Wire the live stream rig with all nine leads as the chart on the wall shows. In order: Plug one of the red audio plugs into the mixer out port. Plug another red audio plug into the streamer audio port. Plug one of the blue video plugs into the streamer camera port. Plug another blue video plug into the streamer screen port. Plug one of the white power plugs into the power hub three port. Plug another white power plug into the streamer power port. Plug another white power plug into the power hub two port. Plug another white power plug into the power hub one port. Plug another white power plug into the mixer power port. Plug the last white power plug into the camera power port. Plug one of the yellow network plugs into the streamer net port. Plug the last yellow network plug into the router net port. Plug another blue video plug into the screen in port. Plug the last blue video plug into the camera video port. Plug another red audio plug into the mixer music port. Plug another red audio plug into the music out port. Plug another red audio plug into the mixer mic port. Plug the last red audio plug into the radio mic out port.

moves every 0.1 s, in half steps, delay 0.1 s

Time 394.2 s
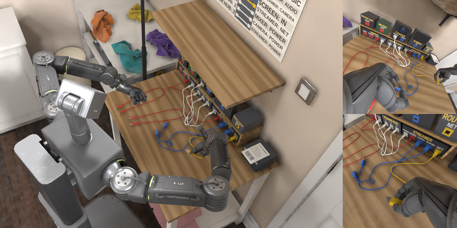C551 R536822453426567492553565555011t512528604i520551605m505552605r491536547l482535543e545756372 L474799502544547424434459437010t515477591i515445591m506463563r492466555l482467550e363761525

R532494514485546515500e502502521
R532494514487546516500e502504514
R531494515490546517500t501511497m499495498e501502513
R531494515490546517500t501510497m499496498e501502513
R531494515490546517500i500495499e500502511
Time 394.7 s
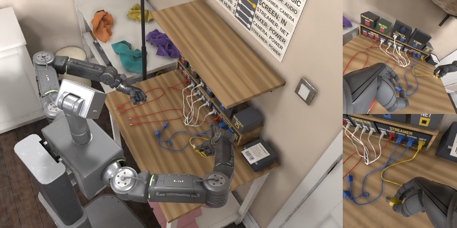C551 R543820457420559510559575531011t512528604i520551605m505552605r491536547l482535543e545756374 L474799502544547424434459437010t515477591i515445591m506463563r492466555l482467550e363761525

R532494514491546519500e501504513
R530496513493546518500t501511497e501500513
R530496513495546519500t501512496i499494498m500494498e501504506
R530494513497546519500t502513496i498493498e501504508
R530494513498546520500t501509497i499495498m500495498
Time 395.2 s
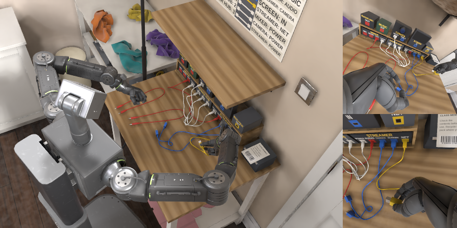C551 R549819461419549532554584509011t512529604i520551605m505552605r491536547l482535543e545756376 L474799502544547424434459437010t515477591i515445591m506463563r492466555l482467550e363762525

R530494513498546520500
R530494513499546522500
R528494514501548522500t501510497
R528496514502548521500t502512496i499494498
R528496514504546520500t502513496m500494498
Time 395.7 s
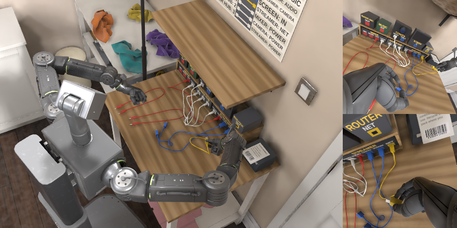C551 R555818465427538556542591493011t512528604i520551605m505552605r491536547l482535543e545758375 L474799502544547424434459437010t515477591i515445591m506463563r492466555l482467550e363762525

R526496515506546519500t501510498i499495499m500496499
R526494515506546519500t501511497
R526494515507548521500t501509497
R526494515509546520500m500495498
R524496516511546519500e500502496
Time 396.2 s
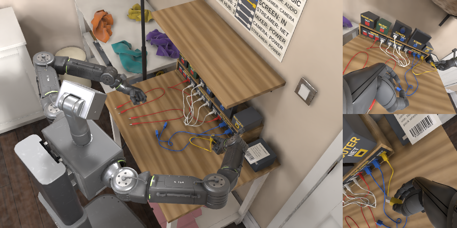C551 R561817469444527578525596485011t512529604i520552606m505553605r491536547l482535543e545760373 L474799502544547424434459437010t515477591i515445591m506463563r492466555l482467550e363762525

R524496516512546517500e499498494
R524496516512548517500e499498494
R524494516513548516500e499506487
R524494516513548516500
R522494516515546515500
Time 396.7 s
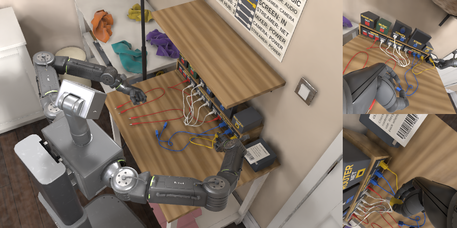C551 R567816473469515594509599488011t512528604i520551606m505552605r491536547l482535543e545760371 L474799502544547423434459437010t515477591i515445591m506463563r492466555l482467550e363762525

R525496517515544515500e501512497
R528498520514540511500e502514506
R536502523511532510500
R542506527509522505500
R550512529506514504500
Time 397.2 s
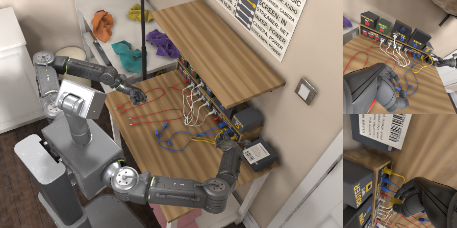C551 R574816477494504600498600495011t512528604i520551606m505552605r491536547l482535543e545763373 L474799502544547424434459437010t515477591i515445591m506463563r492466555l482467550e363762525

R547512528t502511497i499494498
R538510523t502512497m500494498
R526506515t502513496i499493498
Rm499494497
R505500502t502511497i499494498m499495498
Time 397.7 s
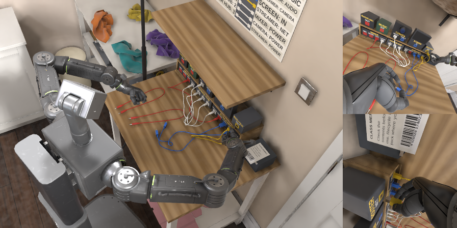C551 R582818482498502600496600497011t512529605i520551606m506552605r491536547l482535543e545767379 L474799502544547424434459437010t515477591i515445591m506463563r492466555l482467550e363762525

Rt502509497i499495498m499496498
hold
hold
R502498499496502502500t501511496i499494498m500495498
R507498501495502504500
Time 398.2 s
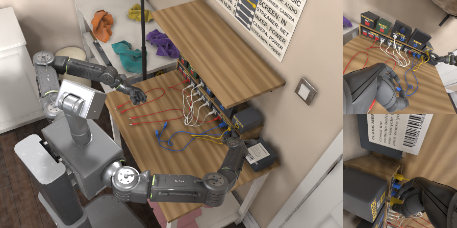C551 R582818482498502600497600498011t513528604i520551605m505552605r491536547l482535543e545767379 L474799502544547424434459437010t515477591i515445591m506463563r492466555l482467550e363762525

R508498503
R508498503
R505498502
R507498501
R505498502
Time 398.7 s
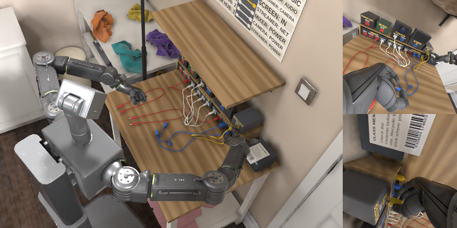C551 R584818483499504600495600496011t513528604i520551605m505552605r491536547l482535543e545767381 L474799502544547424434459437010t515477591i515445591m506463563r492466555l482467550e363762525

R505498502
hold
hold
hold
Rt503513496i498493498m500494498
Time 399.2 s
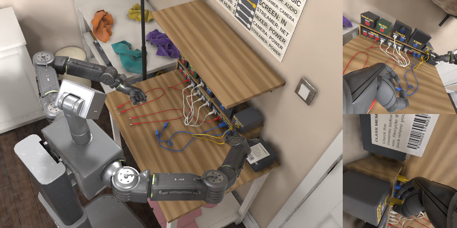C551 R585818483499504600495600495011t512528604i520551605m505552605r491536547l482535543e545768382 L474799502544547424434459437010t515477591i515445591m506463563r492466555l482467550e363762525

Rt503515495m500493497
Rt504516494i498492497
Rt504521492i498490496m499491496
Rt506532484i498483493m499485492r500500501l500500501
Rt508539477i497480491m499481490
Rt507535480i497481492m499482491
R501498502t508538476i494480490m499480489r500500499
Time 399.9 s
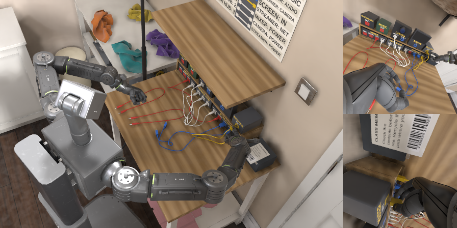C551 R585818483499504600495600496009t511530604i519550605m504552605r491536548l481535543e545768382 L474799502544547424434459437010t515477591i515445591m506463563r492466555l482467550e363762525

R502498504499500503500t508536479i497481491m500482490l500500499
R504498505497500503500t509537478i500480490
R509496507498500505500t508538476i495480490m500481489e500514520
R513492510498500505500e499514522
R514494511498502505500
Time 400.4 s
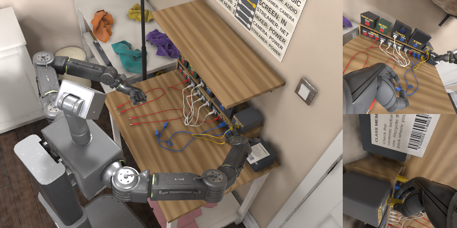C551 R586818484499506600492600494009t510530604i519550605m505552605r491536547l481535543e545769384 L474799502544547424434459437010t515477591i515445591m506463563r492466555l482467550e363762525

R513496510497502503500
R511496506497502503500
R511496506
R509496507t512538476
R508496509500500500500
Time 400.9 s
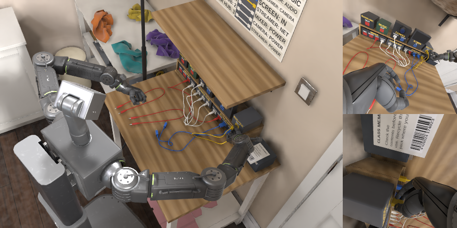C551 R587818484499508600490599492009t508530604i518550605m504552605r491536547l481535542e545769386 L473799502544547424434459437010t515477591i515445591m506463563r492466555l482467550e364762525

R507498510
R507500510
hold
hold
R504498505
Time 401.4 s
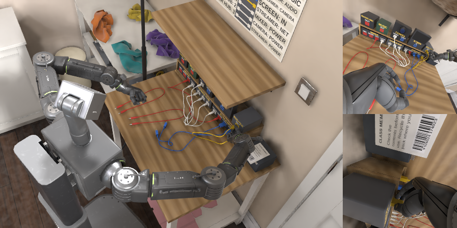C551 R588818485499507600490599493009t510530604i518550605m504552605r491536547l481535542e545770387 L474799502544547424434459437010t515477591i515445591m506463563r492466555l482467550e364762526

hold
hold
R499498503t511535479i499481491m501482490r500501500
R496498502t511529486i499484494m501486493
R494500501t510523490i501488495m502489495
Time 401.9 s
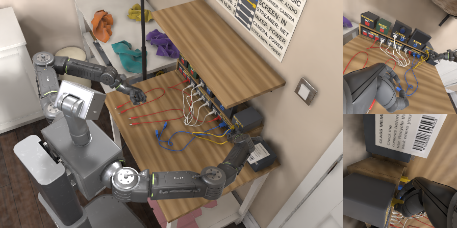C551 R588817485499507600490599493009t509530604i516550605m502552604r491536547l481535542e545769387 L474799502544547424434459437010t515477591i515445591m506463563r492466555l482467550e364762526

Rt510519493i503490497m503491497
R494500501t508516494i500491497m500492497
R496498500t506514495i499492497m500493497
Rt505513496i498493498m500494497
Rt505512497i499494498
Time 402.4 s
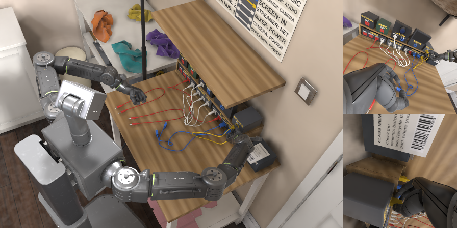C551 R587818485499507600490599493010t512528604i520550605m505552605r491536547l481535542e545769386 L474799502544547424434459437010t515477591i515445591m506463563r492466555l482467550e363762525

Rt505511497m500495498
hold
Rt505510497
Ri499495498m499495498
Rt503507498i499496499m500497499
Rt501503500i500499500m500499500
Rt500499500i500501500m501500500
Rt500499500i500501500m500501500
Rt500498500i500502500m500502500
Rt500498500i500502500m500503500
Rt500497500i500503500m500503500
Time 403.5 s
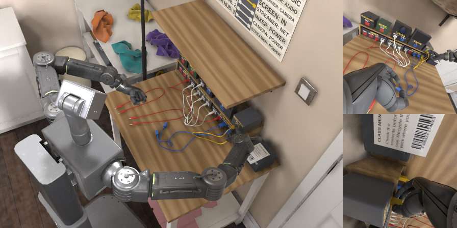C551 R587817485499507600490599493016t513526605i520554606m506555605r491536547l481535542e545769386 L474799502544547424434459437010t515477591i515445591m506463563r492466555l482467550e363762525

Rt500496500m500501500r500499502l501499502
Rt500498500r500499503
Rr500498506l501499505
R498500496r500499503
R499498492
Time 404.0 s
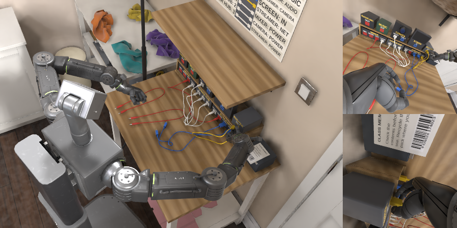C551 R587817485499507600490599493021t512523605i520556606m506556605r491534552l482533547e545769386 L474799502544547424434459437010t515477591i515445591m506463563r492466555l482467550e363762525

R495498485r500500502
R490492467l500500501
R481488452l500500501
R464482437r500500502l500500501
R445480428l500500501
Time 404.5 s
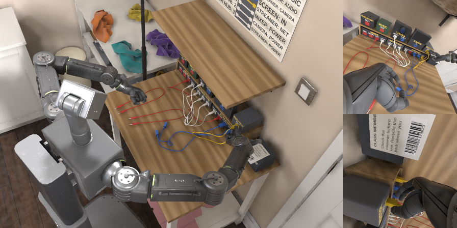C551 R585816479499507600490599493021t512523605i520556606m506556605r491534554l482533549e545767378 L474799502544547423434459437010t515477591i515445591m506463563r492466555l482467550e363762525

R428482429
R419486435r500499501
R428490449
R443494464
R463498479
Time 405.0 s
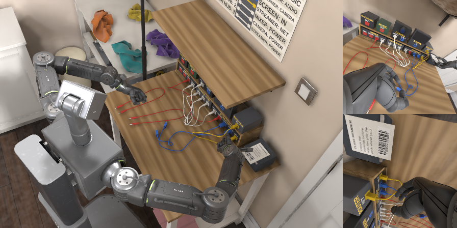C551 R572814467500507600490599493021t512523605i520556606m506556605r491533556l482533549e543763361 L474799502544547423434459437010t515477591i515445591m506463563r492466555l482467550e363762525

hold
hold
hold
hold
B500501500
B498508500
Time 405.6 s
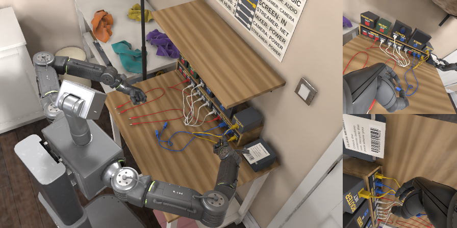C551 R569814466499507600490599493021t512523605i520556606m506556605r491533556l482533549e542763359 L474799502544547424434459437010t515477591i515445591m506463563r492466555l482467550e363762526

B494521500
B491535500
B488547500
B486555500
B485557500
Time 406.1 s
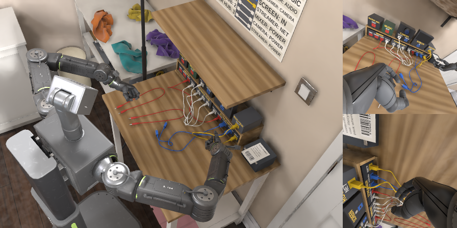C551 R555814474499507600490599493021t512523605i520556606m506556605r491533556l482533549e525762370 L459799511544547424434459437010t515477591i515445591m506463563r492466555l482467550e346762536

B486554500
B488546500
B491535500
B495521500
hold
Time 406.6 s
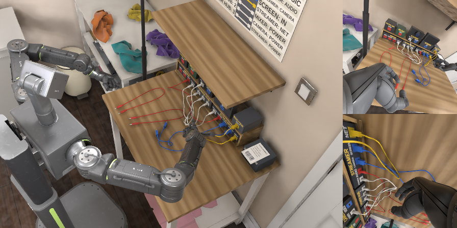C551 R533814488499508600490599492021t512523605i520556606m506556605r491533556l482533549e506763381 L437799524545546423434459437010t515477591i515445591m506463563r492466555l482467550e327762547

hold
hold
hold
hold
hold
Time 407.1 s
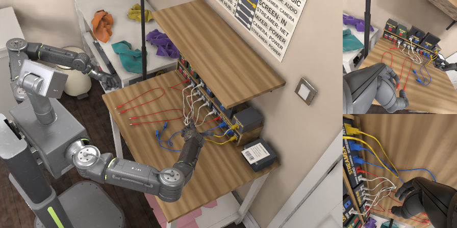C551 R533814488499507600490599493021t512523605i520556606m506556605r491533556l482533549e506763381 L437799524544547424434459437010t515477591i515445591m506463563r492466555l482467550e327762547

hold
hold
hold
hold
hold
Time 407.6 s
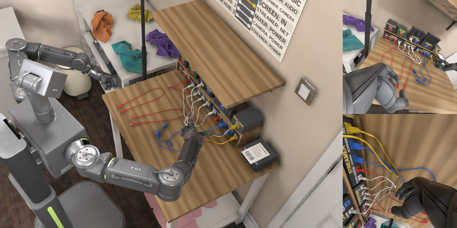C551 R533814488499507600490599493021t512523605i520556606m506556605r491533556l482533549e506763381 L437799524544547423434459437010t515477591i515445591m506463563r492466555l482467550e327762547

R494500501496494495500t500499500i500501500m499501500
R489502500490488491500
R478504501479476483500m500501500
R468504503470466476500
R459506505463456466500
R453508507458450459500
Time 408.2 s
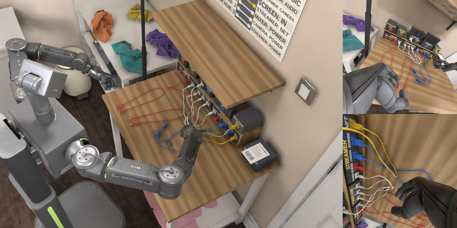C551 R529815488487519597501598481023t512522605i520557606m505557605r491533556l482533549e507760385 L437799524544547424434459437010t515477591i515445591m506463563r492466555l482467550e327762547

R449510509459446455500
R448512510459446450500e505460552
R447512508464446446500e503458553
R445512509467446444500e501456552
R443512509471446443500e501470552
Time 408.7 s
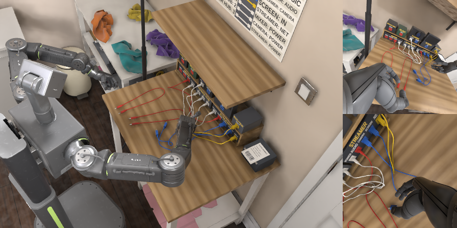C551 R519819489467551579541584464023t512522605i520557606m506557605r491533556l482533549e508752394 L437799524544547423434459437010t515477591i515445591m506463563r492466555l482467550e327762547

R441512510474446439500e501484548
R441512510477446438500e502500540
R439514509482446438500e503506536
R439514509488448438500e502506534
R438514507492448436500e503520532
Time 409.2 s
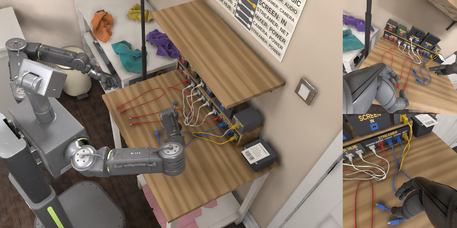C551 R508823490468576556581553475023t512522605i520557606m506557605r491533556l482533549e508751402 L437799524544547423434459437010t515477591i515445591m506463563r492466555l482467550e327762547

R436516508498448435500
R438516507503448436500
R441524506506454443500
R450532504507460451500e502540530
R461546501506472465500e502558521
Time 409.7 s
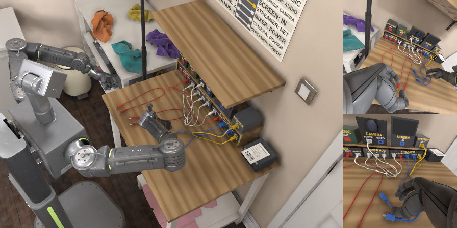C551 R497827492486587547599513506023t512522605i520557606m506557605r491533556l482533549e508756408 L437799524544547423434459437010t515477591i515445591m506463563r492466555l482467550e327762547

R474556500504482479500
R487552499503490488500
R495542498502496495500e499546503
hold
R499512498
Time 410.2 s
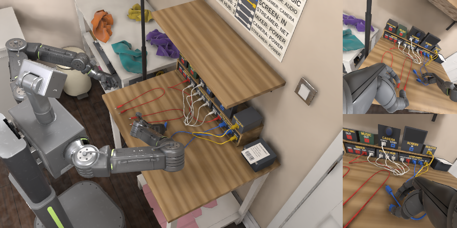C551 R493836492492588548599500517023t512522605i520557606m506557605r491533556l482533549e508765410 L437799524544547423434459437010t515477591i515445591m506463563r492466555l482467550e327762547

R499504498
hold
hold
hold
R501506497
R501516497
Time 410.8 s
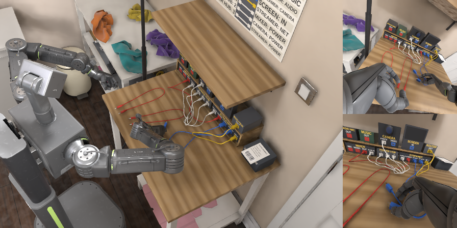C551 R493837492492587548599500517023t512522605i520557606m506557605r491533556l482533549e508766410 L437799524544547423434459437010t515477591i515445591m506463563r492466555l482467550e327762547

R501524497
R501528497e498524501
R501526497e499526494
R501522497e498528494
Re498522494
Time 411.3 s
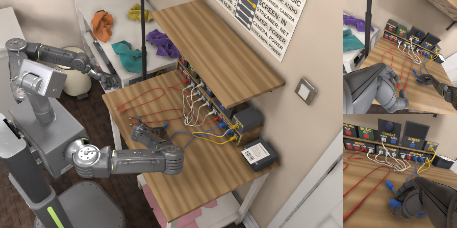C551 R493842492492587548599500517023t512522605i520557606m506557605r491533556l482533549e508771409 L437799524544547423434459437010t515477591i515445591m506463563r492466555l482467550e327762547

hold
hold
hold
R499502498
Rm499501501
Rt500505500i500496500m499498501l501499501
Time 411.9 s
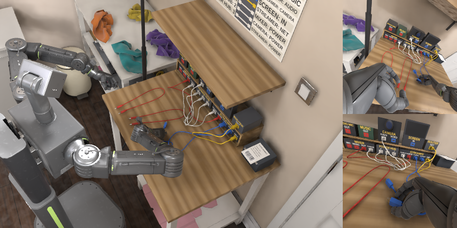C551 R493843492492587548599500517022t512522605i520557606m506556605r491533556l482533549e508772409 L437799524544547423434459437010t515477591i515445591m506463563r492466555l482467550e327762547

Rt500507500i500494500m500496501
Ri500494500m500495500
Rt500506500i500494500m500494500
Rt500506500i500494500m499499500
Rt500503499i499498499m499498499
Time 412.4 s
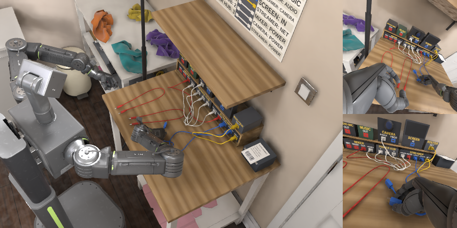C551 R494843492493587548599499516011t512529605i521550606m506554606r492533556l482533550e508772409 L437799524544547423434459437010t515477591i515445591m506463563r492466555l482467550e327762547

Rt501509497i498494498m499494498r500501499l500500499
Rt502514495i498491497m499490497r500500497l500500498
Rt502516494i498490497m499489497
Rl501500498
Rr500500498l501501498
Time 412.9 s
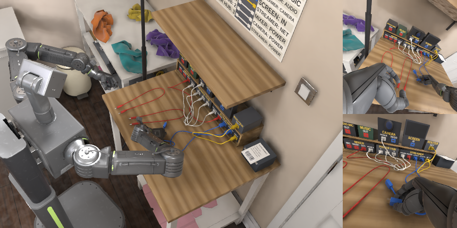C551 R494843492493587548599499517008t511531604i520549606m505553606r492533553l482533548e508772409 L437799524544547423434459437010t515477591i515445591m506463563r492466555l482467550e327762547

Rr500500498
Rr500500498l500500498
hold
Rr500500498l500500498
hold
R497500497
R497494497r500501498l500501499
R497482497
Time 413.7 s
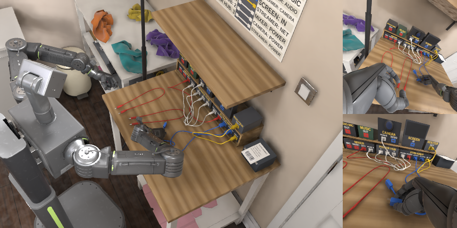C551 R493843492492587548599499517007t511531604i520549606m505552606r492534549l482534544e508772409 L437799524544547423434459437010t515477591i515445591m506463563r492466555l482467550e327762547

R497466499
R499444498
R499428498e505456487
R499428498r500501499l500501499
R499440498
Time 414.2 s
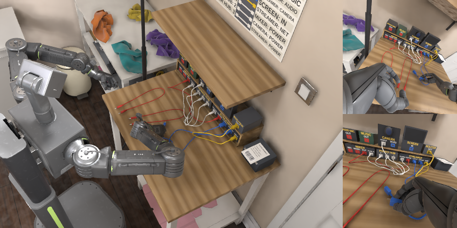C551 R493833492492587548599500517007t511531605i520549606m505552606r492534548l482534544e508767407 L437799524544547423434459437010t515477591i515445591m506463563r492466555l482467550e327762547

R499460498
hold
hold
Rr499501499
hold
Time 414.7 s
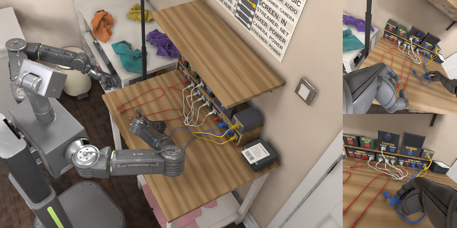C551 R493828492492587548599500517007t511531605i520549606m505552606r491536547l482535543e509764406 L437799524544547423434459437010t515477591i515445591m506463563r492466555l482467550e327762547

hold
B504499500
B515497500
B528493500
B537491500
B539491501
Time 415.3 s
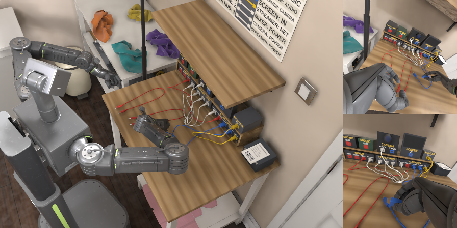C551 R502828497492587548599500517007t511531605i520549606m505551606r491536547l482535543e517764411 L446799530545547424434459437010t515477591i515445591m506463563r492466555l482467550e336762553

B533492501
R494496496500498500500 B520495500
hold
hold
hold
